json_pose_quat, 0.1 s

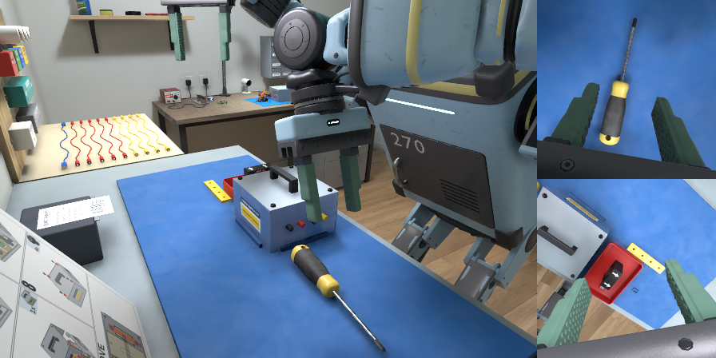R 566 -140 326, 2 2 -100, 77 -64 0, 70. L 509 160 152, 2 34 -94, 100 -6 0, 50. Base. Camera 773 461 365, -44 -80 -40, -87 49 -1
{"right": {"position": [0.566, -0.140, 0.326], "rotation": [0.005, -0.905, -0.424, -0.013], "gripper": 0.070}, "left": {"position": [0.509, 0.160, 0.152], "rotation": [0.118, -0.715, -0.677, -0.126], "gripper": 0.050}, "base": [0.000, 0.000, 0.000]}

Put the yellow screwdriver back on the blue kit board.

{"right": {"position": [0.566, -0.139, 0.326], "rotation": [0.005, -0.905, -0.425, -0.013]}, "left": {"position": [0.509, 0.161, 0.164], "rotation": [0.119, -0.715, -0.677, -0.125]}}
